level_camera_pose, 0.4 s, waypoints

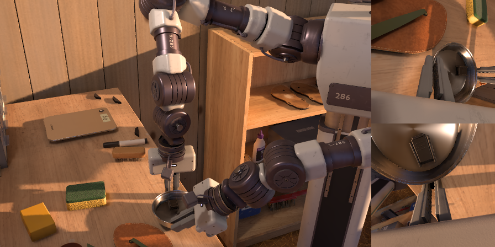R -32 664 815, -1 100 0, -99 -1 -16, 9. L -27 643 682, -71 67 19, -5 -32 95, 6. Camera 1543, 0 48 88, 100 0 0
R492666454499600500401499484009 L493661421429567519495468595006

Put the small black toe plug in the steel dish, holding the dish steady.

R492661454499600500401499484000 L493661421428567519495468595000
